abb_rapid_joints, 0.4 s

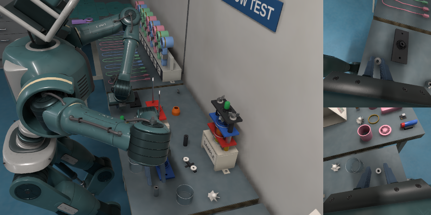R joints 103 49 -126 131 -107 101 -7, 319 -314 76, 0 -60 -80, -100 0 0, 36. L joints 105 10 -134 126 -88 83 19, 275 185 38, 0 60 -80, 100 0 0, 17. Torso joints 325. Base. Camera 159 -887 790, 23 78 -58, 96 -27 3
T_ROB_R: MoveAbsJ [102.5,49.1,-126.4,130.9,-106.7,101.2,-7.4], vmax, fine, tool0;
T_ROB_R: g_MoveTo 35.8;
T_ROB_L: MoveAbsJ [105.0,10.2,-133.8,126.1,-88.1,82.9,18.6], vmax, fine, tool0;
T_ROB_L: g_MoveTo 16.7;
Set_torso [325.4];
Set_base [0.0,0.0,0.0];

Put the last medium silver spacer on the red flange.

T_ROB_L: MoveAbsJ [113.7,9.7,-125.3,127.5,-82.1,88.6,8.1], vmax, fine, tool0;
T_ROB_L: g_MoveTo 0.0;
Set_base [-0.1,0.0,0.0];
